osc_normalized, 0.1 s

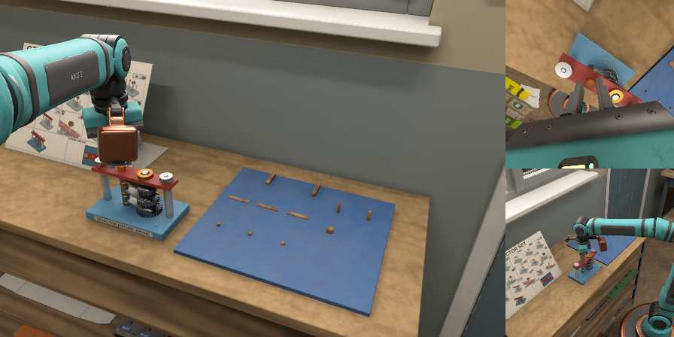R 575 16 139, 1 -1 -100, 48 -88 1, 24. Base. Camera -205 -327 619, 85 6 -52, 9 -100 3

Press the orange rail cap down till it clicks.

[0.001, 0.000, -0.013, 0.000, 0.000, 0.000, 0.56, 0.000, 0.000, 0.000]
